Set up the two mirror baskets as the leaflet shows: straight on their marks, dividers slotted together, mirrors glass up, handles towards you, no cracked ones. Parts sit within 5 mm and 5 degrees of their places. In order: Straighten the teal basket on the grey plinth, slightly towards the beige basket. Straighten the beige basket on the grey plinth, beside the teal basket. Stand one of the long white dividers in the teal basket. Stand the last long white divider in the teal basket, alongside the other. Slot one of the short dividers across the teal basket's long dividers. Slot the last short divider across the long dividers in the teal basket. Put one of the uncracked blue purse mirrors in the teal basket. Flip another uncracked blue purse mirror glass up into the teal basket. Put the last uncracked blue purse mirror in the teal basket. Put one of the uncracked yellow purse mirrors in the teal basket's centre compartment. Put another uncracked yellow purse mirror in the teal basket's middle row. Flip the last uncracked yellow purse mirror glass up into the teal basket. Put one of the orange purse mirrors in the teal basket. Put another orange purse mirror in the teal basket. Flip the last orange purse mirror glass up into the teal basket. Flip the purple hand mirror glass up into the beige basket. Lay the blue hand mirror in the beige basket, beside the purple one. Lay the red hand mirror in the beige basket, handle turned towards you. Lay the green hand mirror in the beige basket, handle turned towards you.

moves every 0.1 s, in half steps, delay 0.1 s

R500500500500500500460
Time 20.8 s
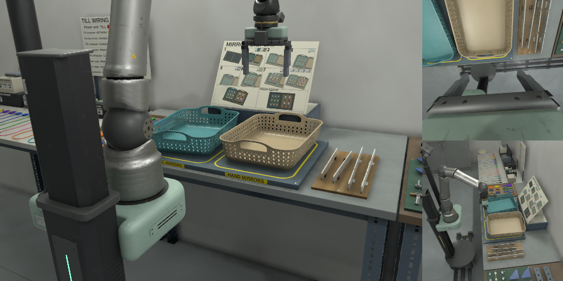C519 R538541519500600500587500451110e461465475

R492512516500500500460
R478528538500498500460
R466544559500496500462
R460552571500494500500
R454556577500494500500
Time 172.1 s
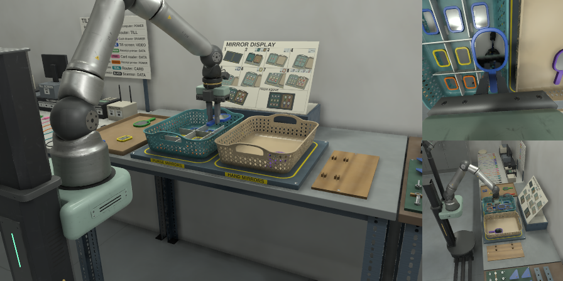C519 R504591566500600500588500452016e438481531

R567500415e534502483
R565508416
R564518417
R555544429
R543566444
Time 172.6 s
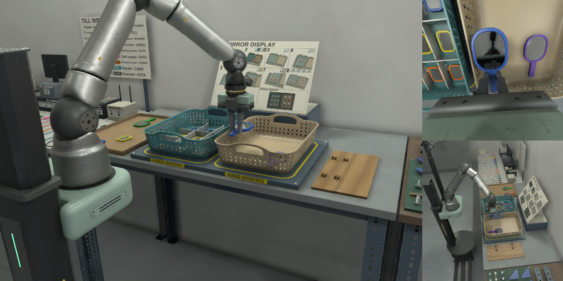C519 R520594545500600500587500452016e447482527

R527572466
R512560486
R503534498
hold
hold
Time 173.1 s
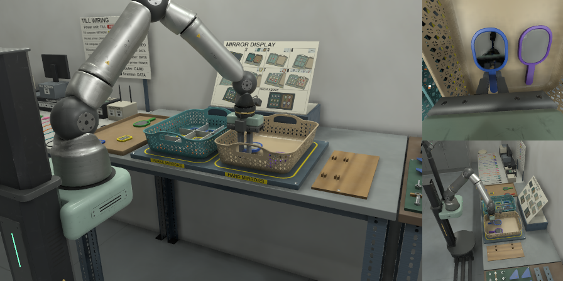C519 R525609539500600500588500452016e458490528

hold
hold
R497514500
R497528500
R500528500
R500518500
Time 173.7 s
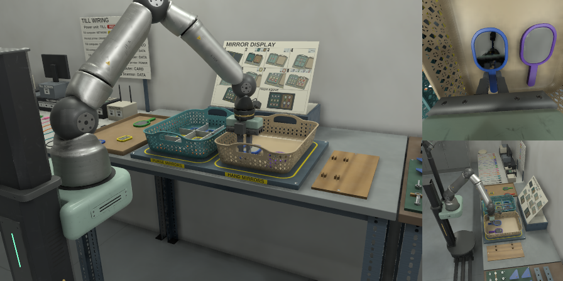C519 R525612539500600500587500452016e459491529

R500510500
R500504500500500500510
R500500500500500500508
hold
hold
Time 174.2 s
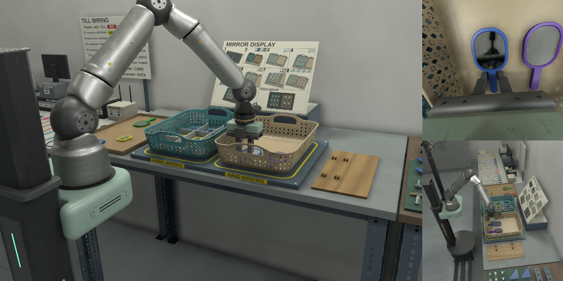C519 R525615539500600500587500452025e461492529

hold
hold
R500468500
R498436504500500500506
R486420522e454466494
R474422543e446468500
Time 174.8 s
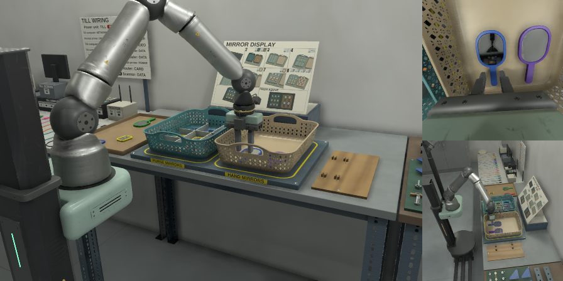C519 R523603541501600500587500452030e454487527

R463432561503500500500e447472501
R458448572e452478505
R454472583502502499500e459490515
R448490589e462498522
R447498590502500499500e467504526
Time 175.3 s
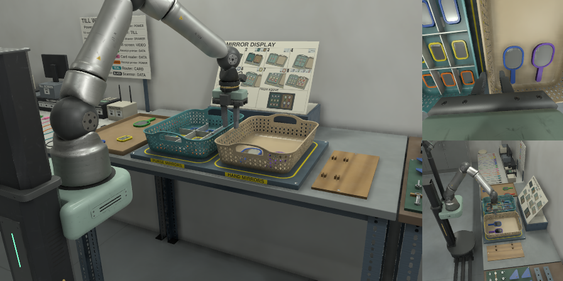C519 R511591562501600502587500451030e441482530

R448502589504500499500e468506528
R448502589
R447500590502500499500
R445502589503500498500
R445500589
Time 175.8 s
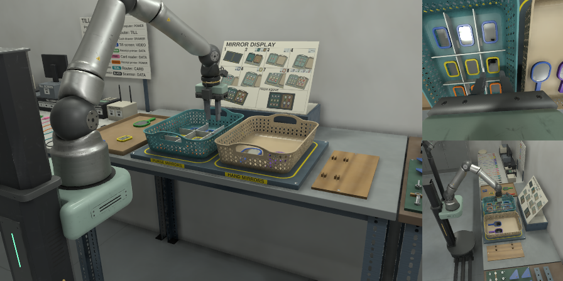C519 R498591585503600504587500451030e434484537

R448500589504500499500
R448502592
R447502590503500498500
R447500590
R447500587
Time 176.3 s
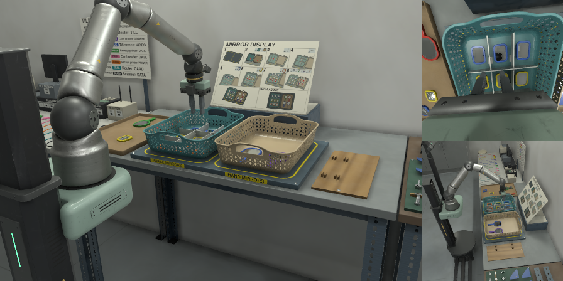C519 R483592610504600507587500451030e427490546

R450502588504500499500e474536539
R448500589
R447500590503500498500
R448510589503500498500
R449522586
